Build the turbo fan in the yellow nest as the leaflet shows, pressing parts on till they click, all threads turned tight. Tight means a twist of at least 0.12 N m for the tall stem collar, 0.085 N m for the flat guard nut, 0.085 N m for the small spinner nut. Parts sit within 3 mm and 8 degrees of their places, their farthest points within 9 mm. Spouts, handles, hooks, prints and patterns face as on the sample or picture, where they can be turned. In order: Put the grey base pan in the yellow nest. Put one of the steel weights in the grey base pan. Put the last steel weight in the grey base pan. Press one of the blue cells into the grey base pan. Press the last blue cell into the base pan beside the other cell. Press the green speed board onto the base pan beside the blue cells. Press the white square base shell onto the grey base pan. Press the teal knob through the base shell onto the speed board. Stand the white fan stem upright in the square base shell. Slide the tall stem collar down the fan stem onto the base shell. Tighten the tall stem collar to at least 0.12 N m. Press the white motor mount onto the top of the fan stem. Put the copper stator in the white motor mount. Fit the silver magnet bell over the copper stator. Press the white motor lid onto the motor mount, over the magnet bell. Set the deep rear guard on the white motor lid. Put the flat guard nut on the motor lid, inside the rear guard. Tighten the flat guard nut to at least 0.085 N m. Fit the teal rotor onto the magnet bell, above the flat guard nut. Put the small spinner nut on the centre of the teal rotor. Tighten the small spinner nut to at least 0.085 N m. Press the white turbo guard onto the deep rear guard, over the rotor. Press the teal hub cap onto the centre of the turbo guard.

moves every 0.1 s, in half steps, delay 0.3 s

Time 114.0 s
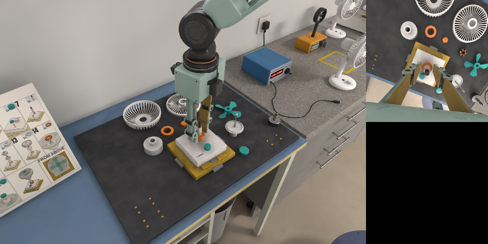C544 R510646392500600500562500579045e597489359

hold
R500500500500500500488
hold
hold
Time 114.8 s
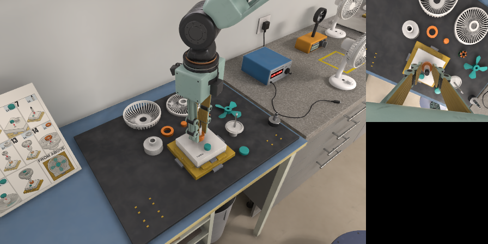C544 R510646392500600500558500582037e597489359

R500500500500568500500
R500500500500584500500
R500500500500584500500
R500500500500584500500
R500500500500584500500
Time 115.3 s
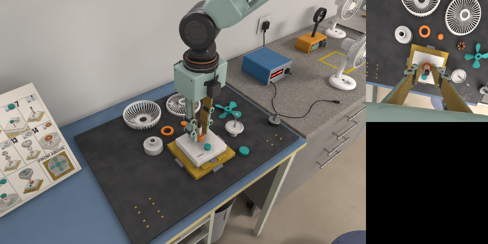C544 R510646393500600500575500566037e597489359

R500500500500584500500
R500500500500584500500
R498500499500584500500
R498500499500584500500
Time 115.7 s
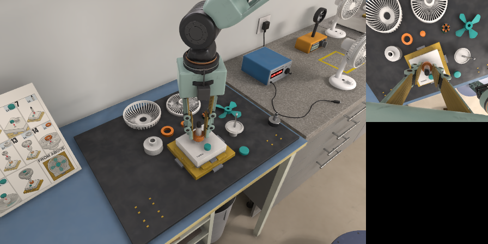C544 R510646393500600500599500511037e597489359

R498500499500584500500
R500500500500584500500
R500500500500584500500
R498500499500584500500
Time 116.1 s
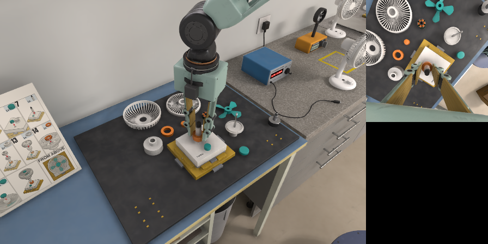C544 R510646393500600500584500446037e597489359

R498500499500586500500
R498500499499584502500
R500500500499584502500
R499500502500584500500
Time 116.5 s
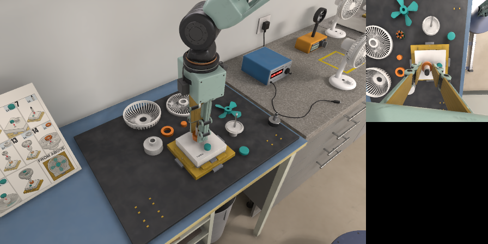C544 R510646392500600500537500407037e597489359

R497500500500584500500
R497500500500584500500
R499500502499584502500
R499500502500584500500
